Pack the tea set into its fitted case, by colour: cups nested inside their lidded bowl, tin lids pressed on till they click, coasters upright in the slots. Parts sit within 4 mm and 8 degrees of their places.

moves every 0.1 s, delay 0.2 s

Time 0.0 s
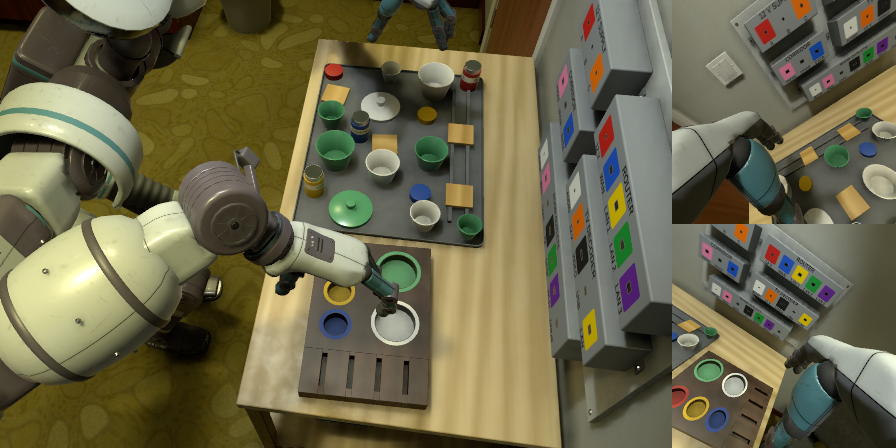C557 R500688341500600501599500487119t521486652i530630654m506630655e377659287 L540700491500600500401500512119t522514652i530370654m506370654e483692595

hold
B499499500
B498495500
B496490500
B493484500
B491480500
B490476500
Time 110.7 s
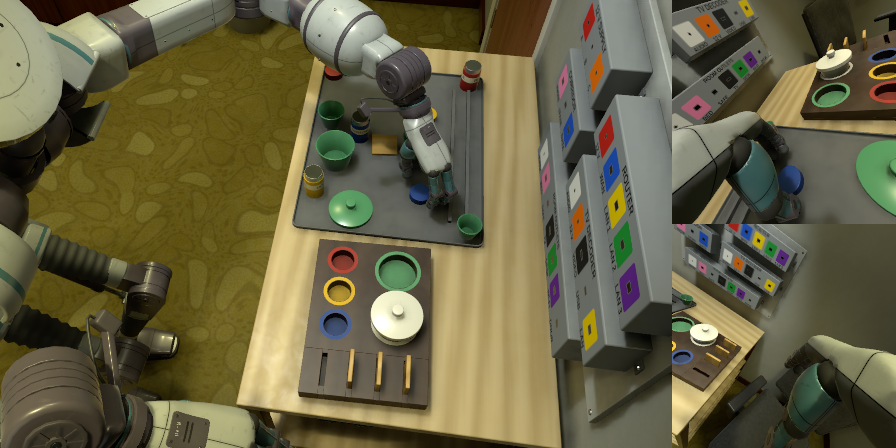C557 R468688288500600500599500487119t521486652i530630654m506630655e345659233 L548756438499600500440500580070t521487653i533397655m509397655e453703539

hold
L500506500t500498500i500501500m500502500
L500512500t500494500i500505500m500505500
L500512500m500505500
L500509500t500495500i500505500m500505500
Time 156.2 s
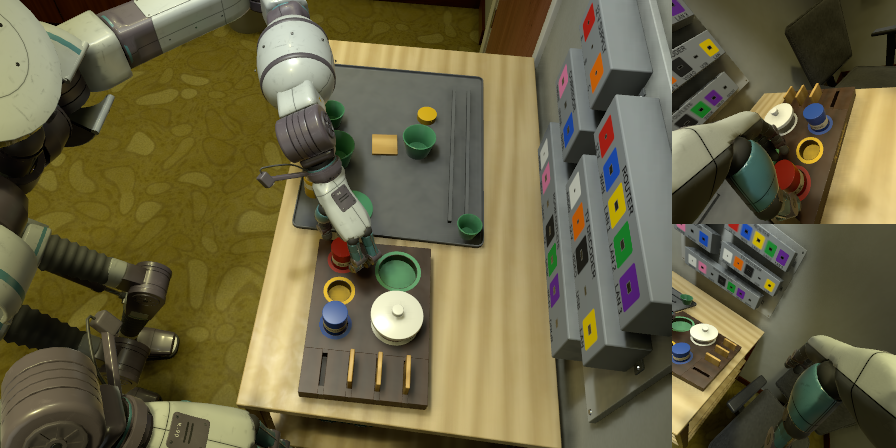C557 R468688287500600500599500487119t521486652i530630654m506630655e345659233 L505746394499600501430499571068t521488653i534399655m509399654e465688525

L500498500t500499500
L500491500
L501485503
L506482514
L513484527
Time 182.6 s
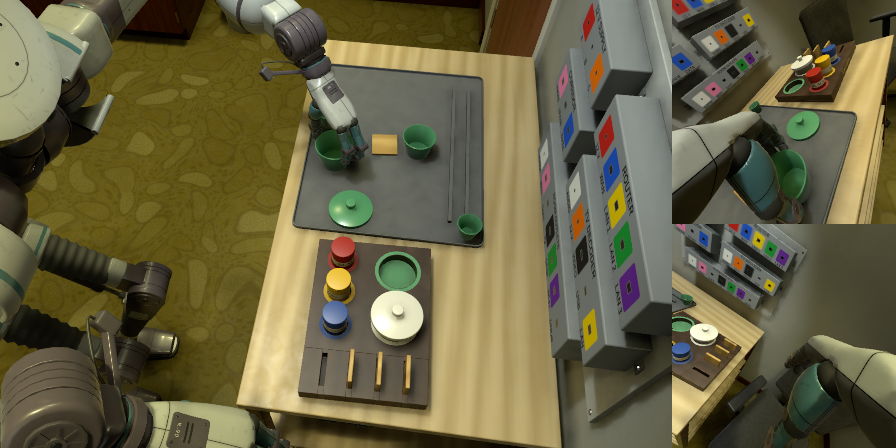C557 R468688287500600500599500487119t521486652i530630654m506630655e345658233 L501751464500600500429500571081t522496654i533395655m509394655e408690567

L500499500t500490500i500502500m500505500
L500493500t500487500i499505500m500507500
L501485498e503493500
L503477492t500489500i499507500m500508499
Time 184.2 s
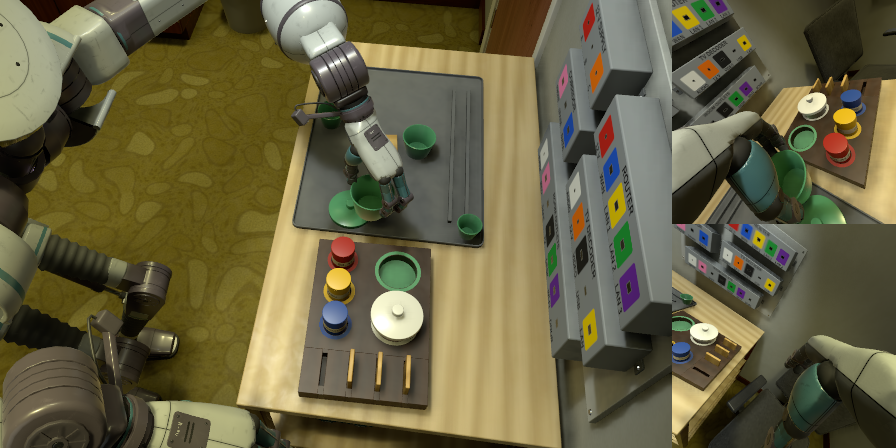C557 R468688287499600500599501487119t521486652i530630654m506630655e345658233 L521733415499600500429499571078t522495653i533398655m509395654e452679540

L521507452e532498458
L518513458
L513517468
L507520483
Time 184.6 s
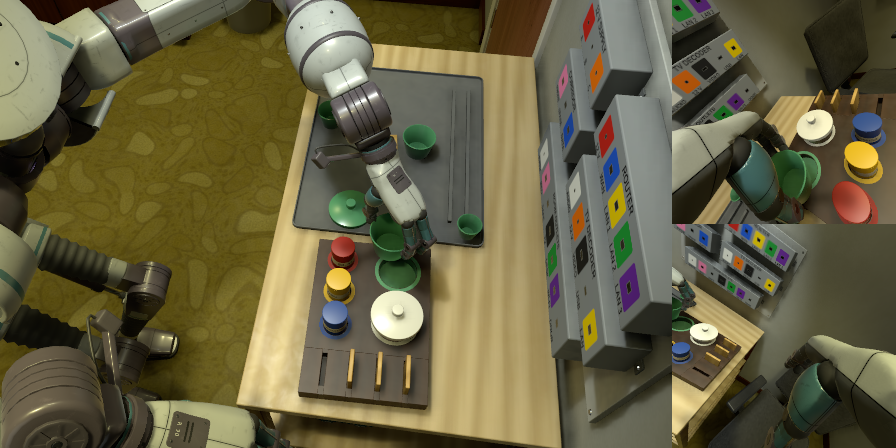C557 R468688287500600500599501487119t521486652i530630654m506630655e344658233 L530736393499600500429499571078t522495653i533398655m509395654e468678521

L503519496
L500512501
L500504501500500500500
hold
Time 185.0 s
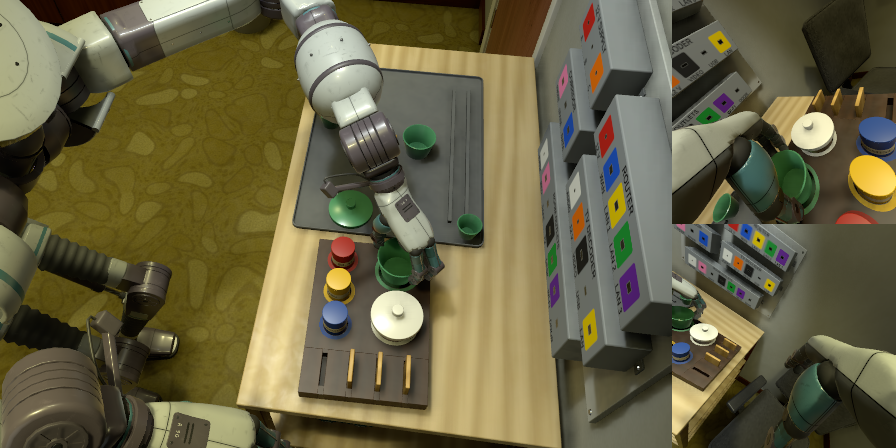C557 R468688287500600500599500487119t521486652i530630654m506630655e345658233 L532744386499600500429499571078t522495653i533398655m509395654e473682512

hold
L500502500
L500504501500501499500
L500507501
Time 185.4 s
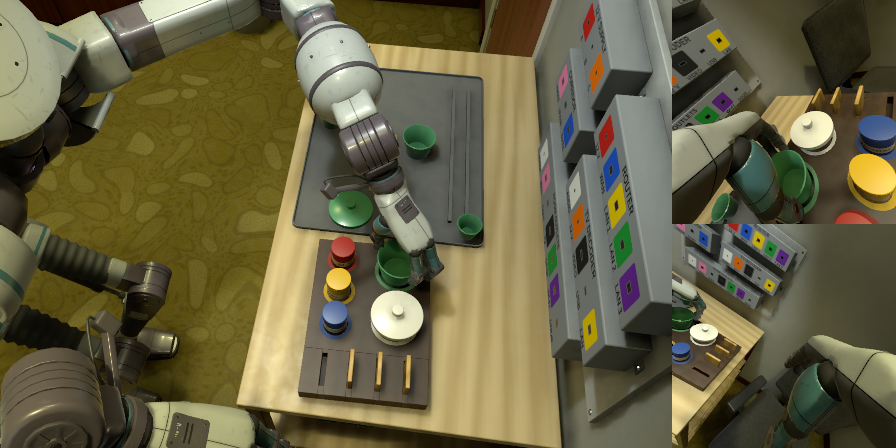C557 R468688287500600501599500487119t521486652i530630654m506630655e344658233 L532744386499600500429499571078t522495653i533398655m509395654e473683512

L500508500e500502501
L499507499e501499498
L499505500
L500503500
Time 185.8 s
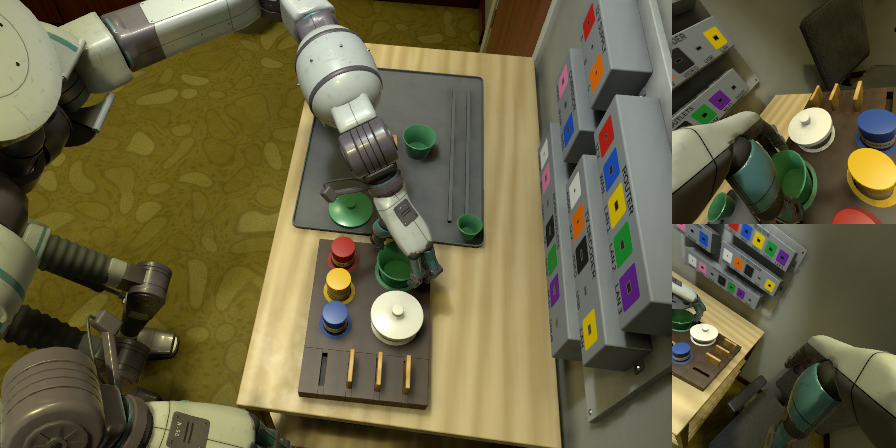C557 R468688288500600500599500487119t521486652i530630654m506630655e345659233 L532748386500600500430500571078t522495653i533398655m509395654e473684513

hold
L500501500
Lt499488500i500505499
hold
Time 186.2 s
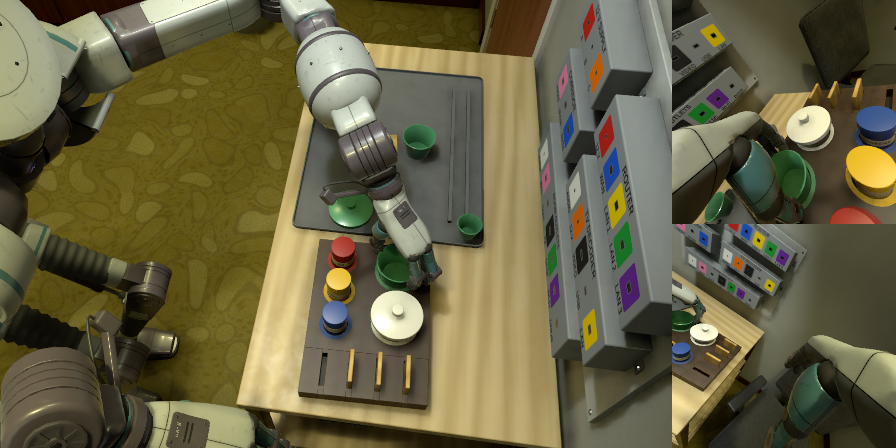C557 R468688288500600500599500487119t521486652i530630654m506630655e345658233 L532749386500600500430500571078t522495653i533398655m509395654e473684512

hold
Lt498502501i500493500m500493501
Lt498500501
Lt498498502i499493500m501493501
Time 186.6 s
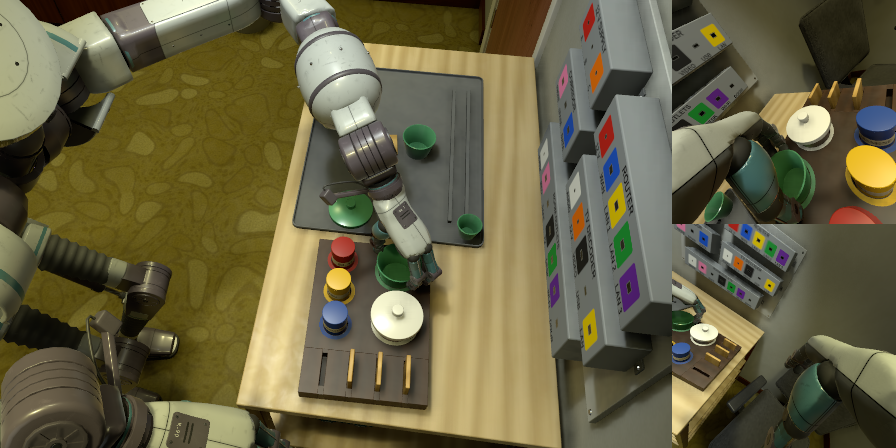C557 R468688287500600500599500487119t521486652i530630654m506630655e345658233 L532749386500600500430500571078t521495653i534398654m509395654e473684513

Lt498503500i500495500m501494500
Lt499508499i500498500m500495499
Lt498513498m500497499
Lt499509498i499499500m498499499
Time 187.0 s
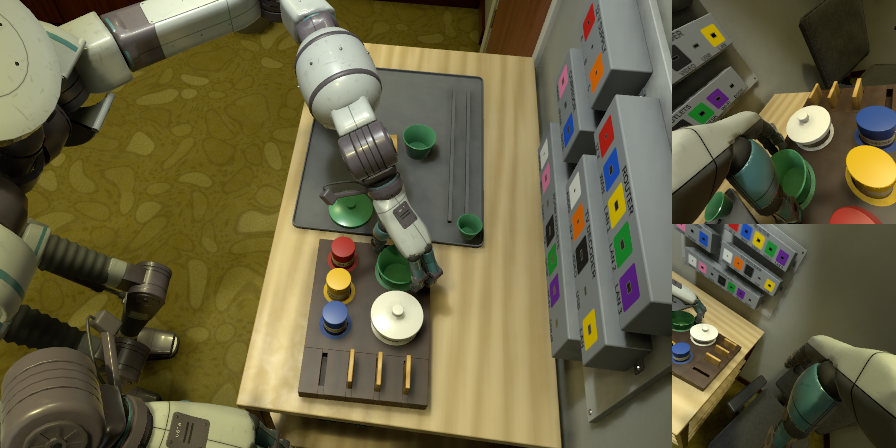C557 R468688287500600500599500487119t521486652i530630654m506630655e345658233 L532749386500600500430500571088t519496655i533389654m510386655e473684513

Lt500503499i498499500m498500500
Li497499500m497500500
Li498499500
Lt500499500i498499500
hold
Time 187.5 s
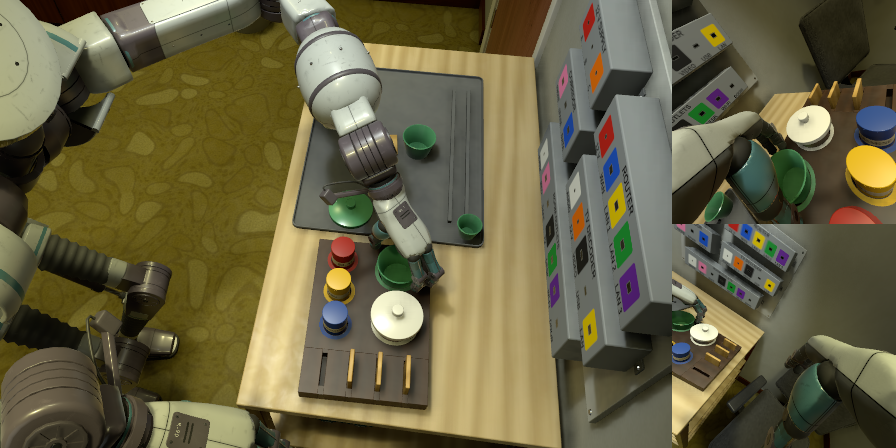C557 R468688287500600500599500487119t521486652i530630654m506630655e345658233 L532749386500600500430500571099t518505653i531388654m507384654e473684513

L500499500t503498500i503496500m503499500
L500492500t503498501i504497500m503500500
L500484502t503496500i503497500
L502478512
L505477523t501498500
L507483536e483494526
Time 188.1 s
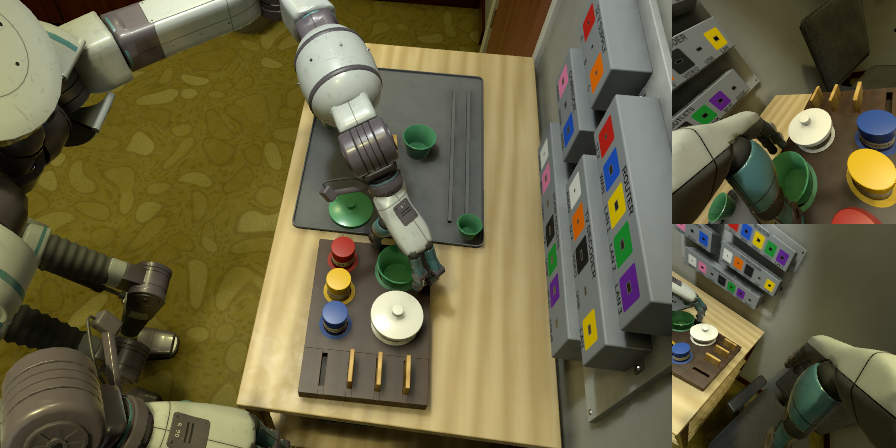C557 R468688287500600500599500487119t521486652i530630654m506630655e345658233 L532747386500600500430500571098t520503653i533384654m509384654e473683513

L509491546500500501500e479496530
L510496551e477501531
L511498552e475503532
L510502553e475505530
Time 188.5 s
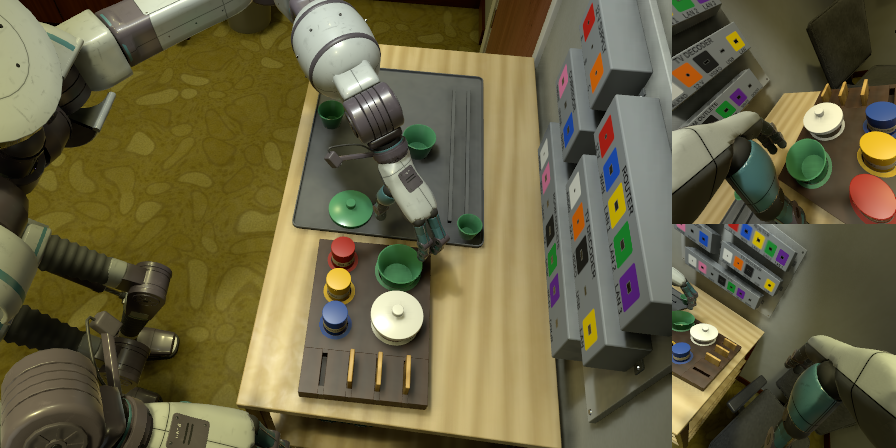C557 R468688287500600501599500487119t521486652i530630654m506630655e345659233 L535739401500600500430500571096t521501653i534384654m509384654e466681523

L511500552e475505528
L511500552e476505525
L510501552e477504522
L510501552e478504520
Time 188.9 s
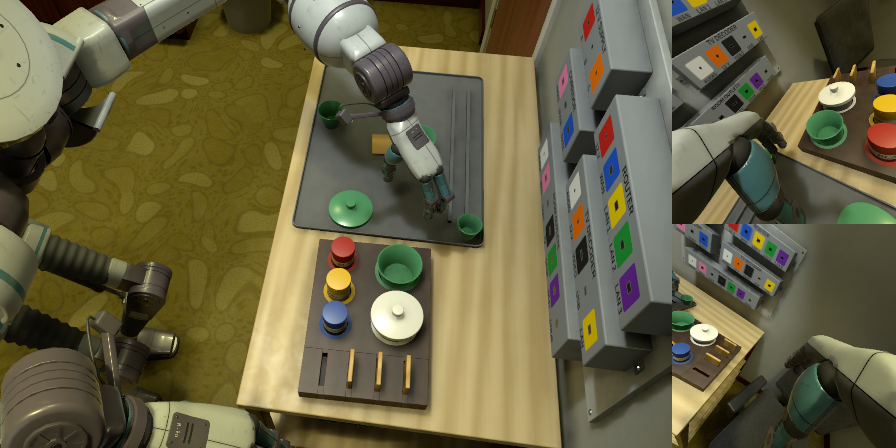C557 R468688287500600501599500487119t521486652i530630654m506630655e345659233 L540738424500600500430500571096t521500653i534384654m509384654e456682536

L510502552e478505519
L510506552e481506516
L511506550e482503514
L509511546
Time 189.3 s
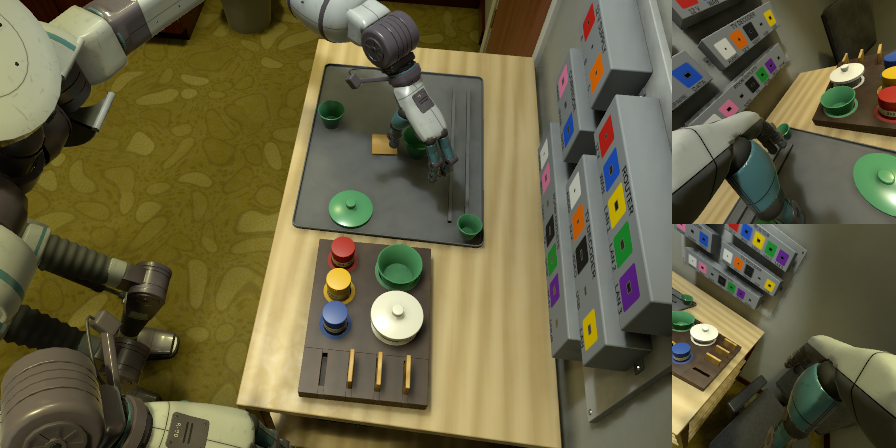C557 R468688288500600501599500487119t521486652i530630654m506630655e345659233 L544739448499600500430500571096t521500653i534384654m509384654e446685546

L508512539
L505516524
L503515511
L501510503
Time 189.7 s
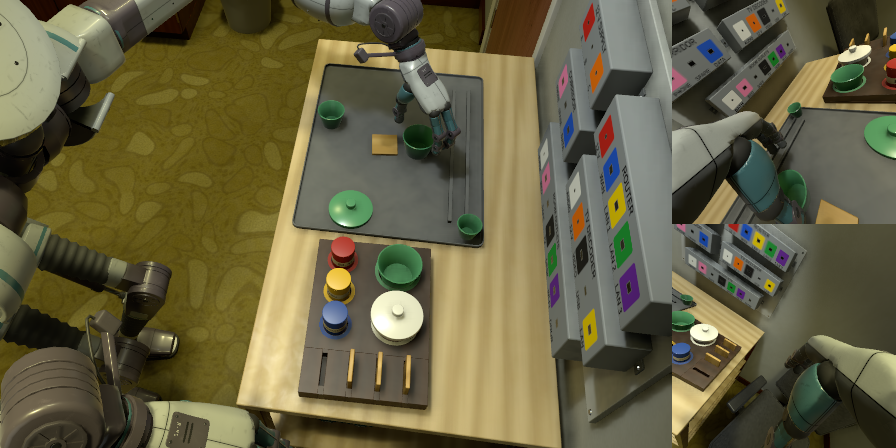C557 R468688288500600501599500487119t521486652i530630654m506630655e345658233 L548743468499600500430500571096t521500653i534384654m509384654e439687551

L500503500
hold
hold
L500505500500499499500t500498500i500502500m500502500
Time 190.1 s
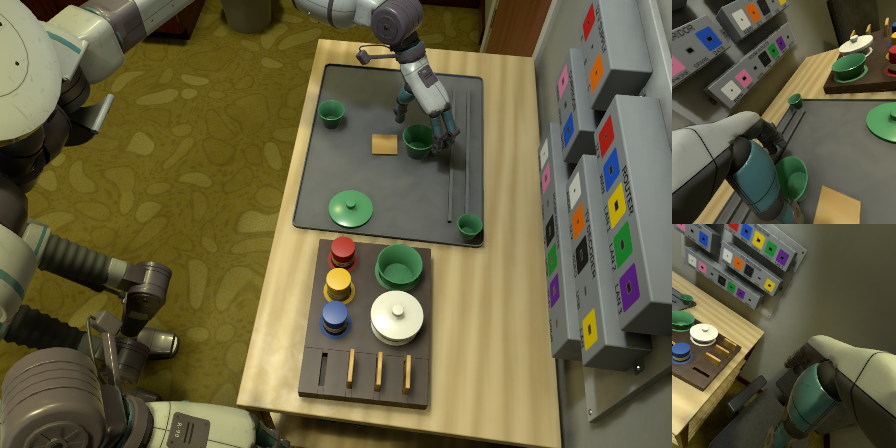C557 R468688287500600501599500487119t521486652i530630654m506630655e345658233 L549747471499600500430499571096t521500653i534384654m509384654e438689552

L500510500t500495500i500506500m500505500
L500511500m500505500
L500509500t500495500i500506500m500505500
L500505500t500495500i500506500m500505500
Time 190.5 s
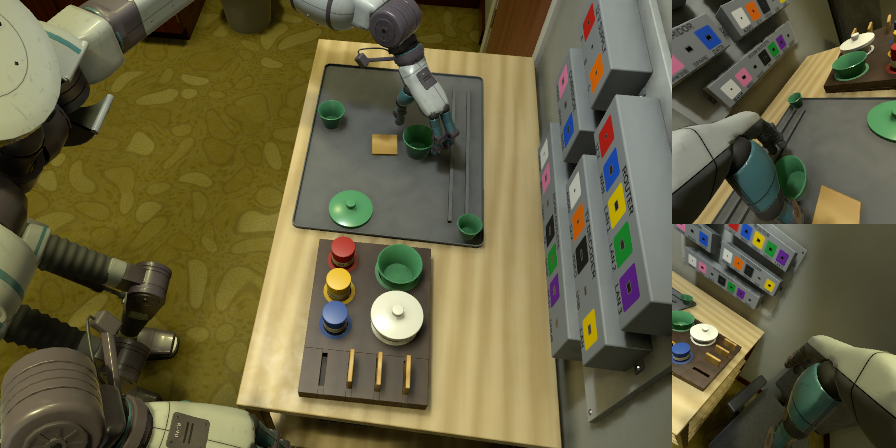C557 R468688287500600500599500487119t521486652i530630654m506630655e345658233 L549749471500600500429500571092t521499653i533386654m509386654e438690552

Li500506500m500505500
L500500500t500496500i500506500m500505500
Lt500496500i500505500m500505500
Lt500496500i500505500m500505500
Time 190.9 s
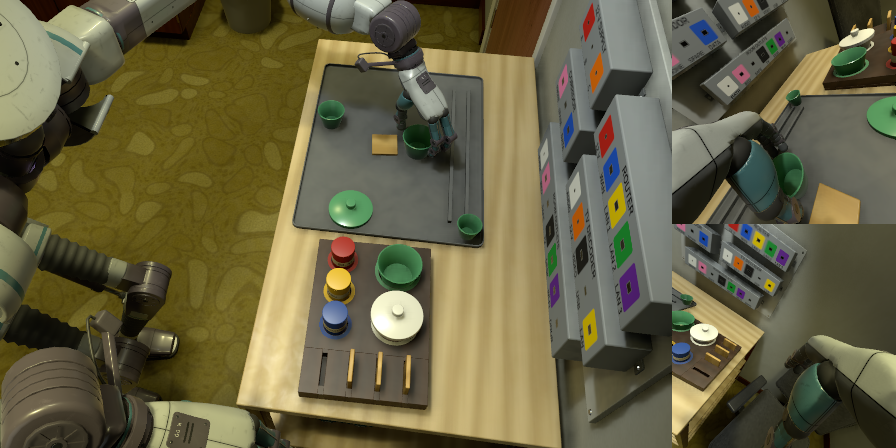C557 R468688287500600500599500487119t521486652i530630654m506630655e345658233 L549752471500600500429500571081t521493653i533393654m509391654e438691552

Lt500496500i500505500m500505500
Lt500501500i500501500m500505500
Lt500498500m500501500
Lt500493500i500502500m500501500
Lt500488500i500504500m500502499
